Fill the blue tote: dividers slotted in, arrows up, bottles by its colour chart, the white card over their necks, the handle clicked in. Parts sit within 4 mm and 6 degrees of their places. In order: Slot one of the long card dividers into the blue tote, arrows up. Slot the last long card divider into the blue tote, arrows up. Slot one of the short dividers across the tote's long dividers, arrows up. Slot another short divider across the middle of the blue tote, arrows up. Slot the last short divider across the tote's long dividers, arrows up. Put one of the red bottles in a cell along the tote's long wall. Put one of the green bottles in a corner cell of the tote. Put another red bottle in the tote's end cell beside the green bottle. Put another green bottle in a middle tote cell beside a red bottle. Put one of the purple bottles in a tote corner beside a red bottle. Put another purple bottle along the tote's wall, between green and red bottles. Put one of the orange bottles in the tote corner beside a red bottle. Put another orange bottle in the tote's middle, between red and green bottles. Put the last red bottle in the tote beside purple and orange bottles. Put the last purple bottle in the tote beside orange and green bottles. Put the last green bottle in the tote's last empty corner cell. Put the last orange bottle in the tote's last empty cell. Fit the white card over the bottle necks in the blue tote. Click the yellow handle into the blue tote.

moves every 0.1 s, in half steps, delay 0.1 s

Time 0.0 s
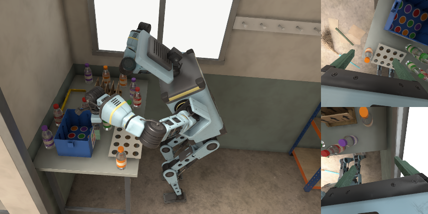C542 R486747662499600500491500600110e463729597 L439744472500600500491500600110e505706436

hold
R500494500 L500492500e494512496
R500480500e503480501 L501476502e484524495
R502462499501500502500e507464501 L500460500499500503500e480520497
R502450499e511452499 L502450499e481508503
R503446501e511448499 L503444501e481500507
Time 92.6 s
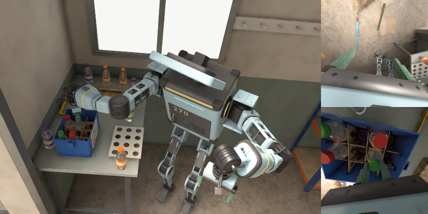C542 R395777523499600499462501593030e464716486 L566725379500600500415500552110e629703408

hold
hold
hold
R500496500
R499474498
R489452492499500503504
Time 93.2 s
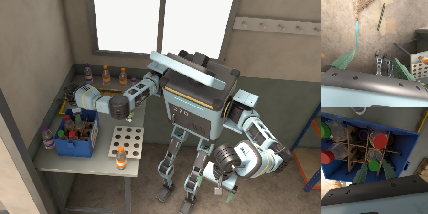C542 R395777523499600499462501593044e464716486 L566726379500600500415500552110e629703408

R451456473495500512500
R413474457490500521508
R392490447489500526500
R385496442489500528504
R387498441489500528500
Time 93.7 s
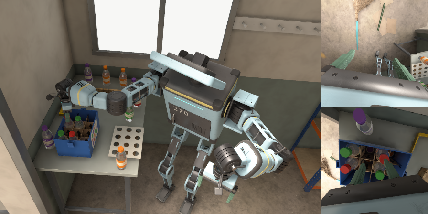C542 R379768515486599493462501593052e459713490 L566726379500600500415500552110e629703408

R394498446489500528500
R416498457489500523500
R442498469492500515500
R469500482496500509500
hold
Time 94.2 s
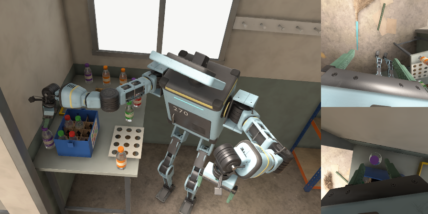C542 R353767501466593485462501593056e449716498 L566725379500600500415500552110e629703408

hold
hold
R500522500500500500494
R500542500
R498550501500500500492
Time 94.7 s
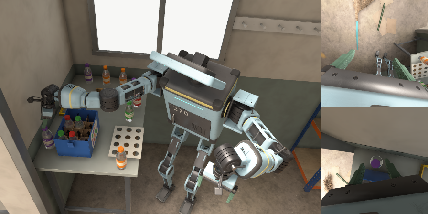C542 R353768501465592485462501593054e449716498 L566725379500600500415500552110e629703408

R498542501500500500493
R500526500
R500508500500500500492
R500500500
R500500500500500500492
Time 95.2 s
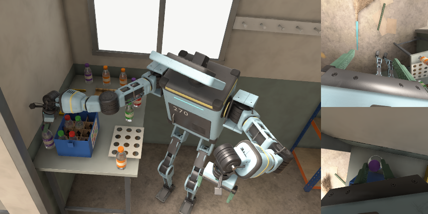C542 R353777501465592485462501593035e449721499 L566725379500600500415500552110e629703408

R500500500
R500500500500500500492
hold
hold
Re502516499
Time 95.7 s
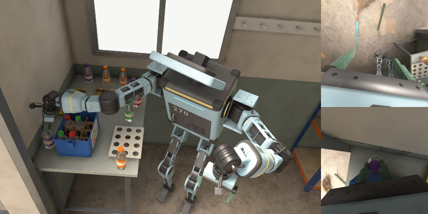C542 R353777501465592485462501593030e449721499 L566726379500600500415500552110e629703408

Re503534501
Re504542503
Re503544505
Re502544508
Re500544513
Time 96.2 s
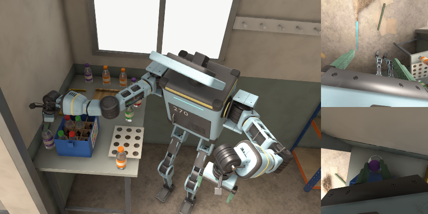C542 R353777501465592485462501593030e449732500 L566726379500600500415500552110e629703408

R498498501e499542516
R499490498e499526512
R501468497498500501500e499494498
R500438500e497468495
R501410502
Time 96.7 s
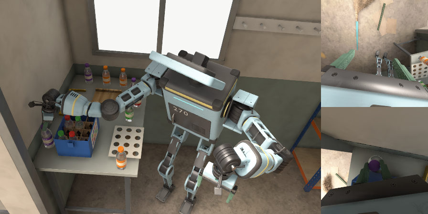C542 R353773501465592484462501593030e449736502 L566726379500600500415500552110e629703408

R501392502501500502500
R501388502
R508388498
R522392495
R545402491e521462476
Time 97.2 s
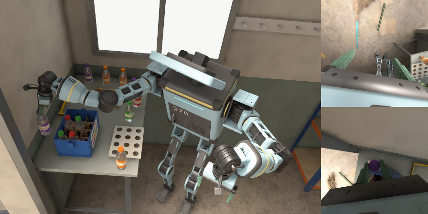C542 R355741501465592485462501593030e447717500 L566726379500600500415500552110e629703408

R574428487e544486455
R596458481e572492434
R608480479e584506431
R615498480e584526440
R612502482e584532449
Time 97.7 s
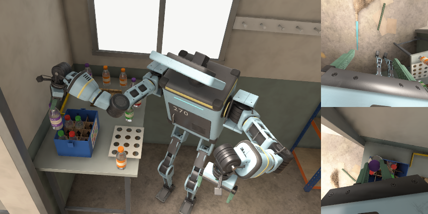C542 R381730497464592485462500593030e466718485 L566726379500600500415500552110e629703408

R609502481
R607504482
R595500483e571522473
R571502489e546530485
R546504493e524530495
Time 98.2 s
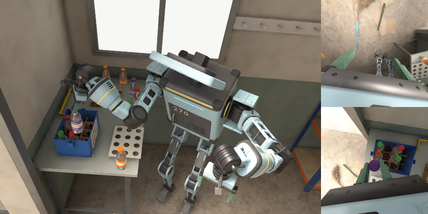C542 R407730492464592485462500593030e485725476 L566726379500600500415500552110e629703408

R521502496e509518500
hold
hold
hold
hold
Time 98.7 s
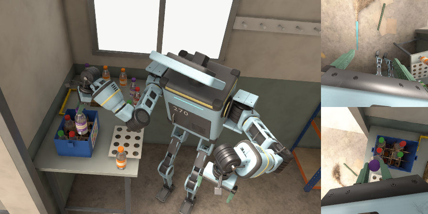C542 R409731491464592485462500593030e487727476 L566726379500600500415500552110e629703408

R500522500e497524504
R498548501e501544506
R498562501e505556509
R500562500e506560512
R503558501501500497500e508554512
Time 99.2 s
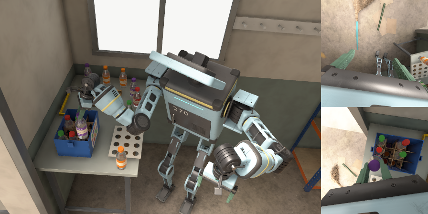C542 R409743491464592485462500593030e488739478 L566725379500600500415500552110e629703408

R501550502e506544512
R500542500e507536510
R500536500e511530508
R503542501e511538512
R501554502e512552519
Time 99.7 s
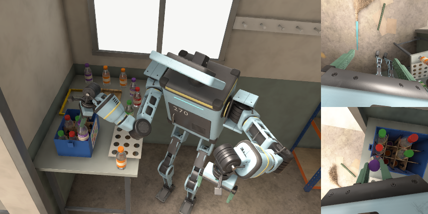C542 R409756491465593485462500593030e490750481 L566725379500600500415500552110e629703408

R501568502e514560524
R500570500e514564529
R500562500e514554527
R501550502e512542523
R502534499e511526517
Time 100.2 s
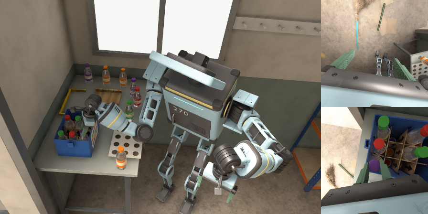C542 R409773491465593485462500593030e493763487 L566726379500600500415500552110e629703408

R500522500
R500508500
hold
hold
R501502502500500500514
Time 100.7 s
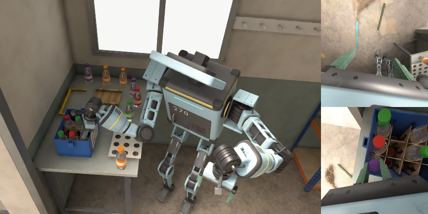C542 R409777491465592485462500593030e494766489 L566726379500600500415500552110e629703408

hold
R500502500
hold
R500496500
R501474502
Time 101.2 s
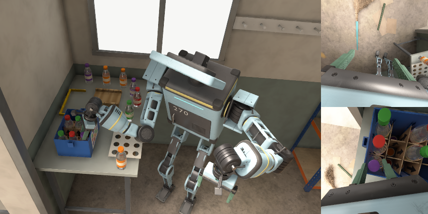C542 R409777491465592485462500593044e495767489 L566726379500600500415500552110e629703408

R504454512
R512458550501500497500
R523478589504500494500e477484494
R527490607503500492500e482466482
R530496613503500492500e477448476
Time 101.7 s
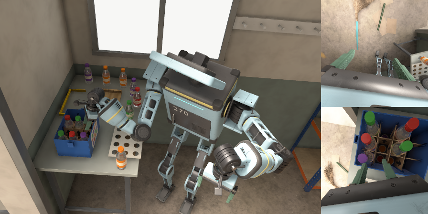C542 R413769508468594486462500593044e489761487 L566726379500600500415500552110e629703408

R530498617504500491500e466438477
R531502619506500490500e453432483
R530500617504500491500e439422490
R533500618504500491503e427416501
R535500619506502490500e417408513
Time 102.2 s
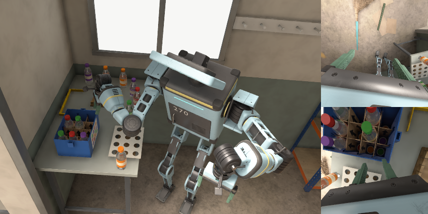C542 R422769540475596489462501592044e474741484 L566726379500600500415500552110e629703408

R536498616506502490505e413400528
R541498616504500491500e408392544
R544500614504500491500e409408564
R548502612506500490500e412456578
R550500612506500490503
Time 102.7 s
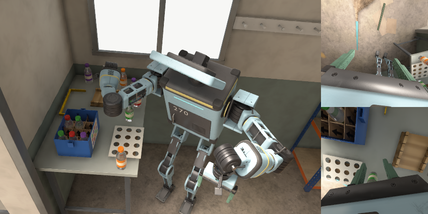C542 R434769571483598492462501593049e450718498 L566725379500600500415500552110e629703408

R554498612504500491500
R557498608503500492500
R560500606504500491500
R561498603504500491504
R562498601505500493500
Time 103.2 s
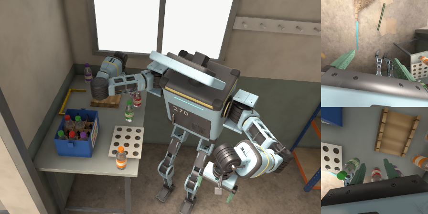C542 R449769598491599495462501593056e433718523 L566725379500600500415500552110e629703408

R566498599505500493500
R566498594504500491500
R565498588504500491500
R553500569504500494500
R539500550503500496503
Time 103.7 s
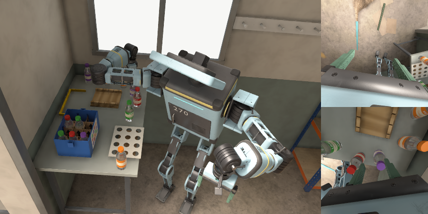C542 R467769624498600498462501592056e427718556 L566725379500600500415500552110e629703408

R520500526
hold
hold
hold
hold
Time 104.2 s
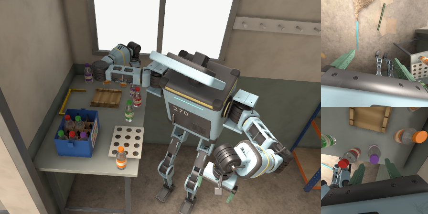C542 R470769629499600499462500592059e427718565 L566726379500600500415500552110e629703408

hold
R500522500500500500492
R500542500
R500546500500500500492
R500542500500500500493
R499526498
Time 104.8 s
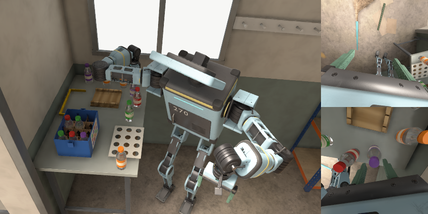C542 R470777629499600499462501592044e427718565 L566725379500600500415500552110e629703408

R499508498500500500492
hold
R500500500500502500492
hold
R500500500500500500492
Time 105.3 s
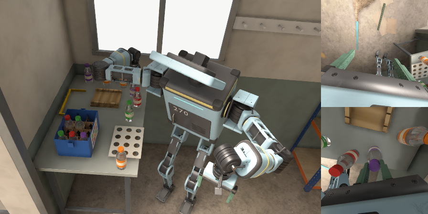C542 R470779629499600499463501593030e427718565 L566726379500600500415500552110e629703408

hold
R500494500500500500492
R500472500
R499442498e499508494
R488414486
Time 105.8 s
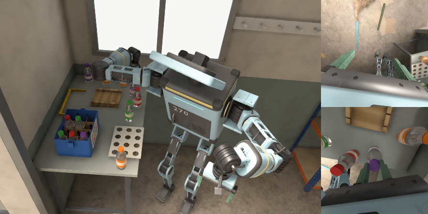C542 R470777629499600499462501593030e427718565 L566725379500600500415500552110e629703408

R474400466
R456414439e497470423
R441438418e505434381
R433456408e518440368
R430464406500500500500e532458363
